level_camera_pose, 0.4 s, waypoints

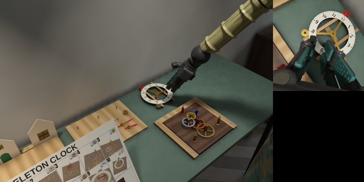R 162 798 989, -49 86 10, 22 1 98, 20. Base. Camera 918, -2 64 77, 100 3 0
R540700497451586510522501598020 B500500500

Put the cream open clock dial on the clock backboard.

R518708519485598510554500584020
